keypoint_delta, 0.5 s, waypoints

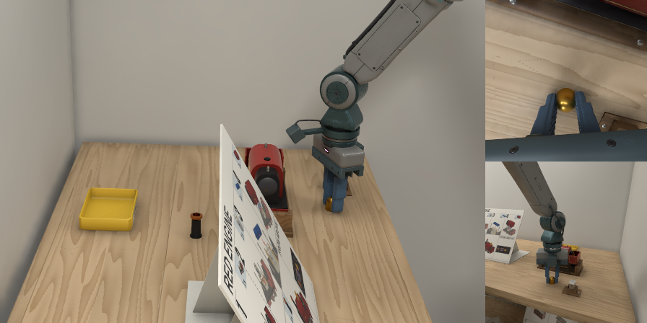R 199 664 1341, 1 100 0, -39 0 92, 23. Camera 1499, 2 40 91, 100 -5 0

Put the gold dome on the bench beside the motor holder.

R500500500505500489495500511
